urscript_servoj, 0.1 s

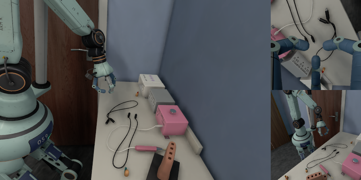R joints -40 -7 137 -38 34 -64, 290 174 176, 33 -3 -94, -64 73 -24, 29, tips 0 -22 133, 19 11 133, -19 11 133. Torso joints 207. Base. Camera 499 -450 554, -11 87 -47, 97 19 12
servoj([-0.6984, -0.1227, 2.3886, -0.6574, 0.5886, -1.1117])
rq_move(203)
set_thumb([0.000, -0.022, 0.133])
set_index([0.019, 0.011, 0.133])
set_middle([-0.019, 0.011, 0.133])
set_torso([0.207])
set_base([0.000, 0.000, 0.0000])

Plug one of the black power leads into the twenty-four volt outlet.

servoj([-0.6301, -0.0819, 2.3995, -0.5847, 0.4883, -1.0661])
rq_move(204)
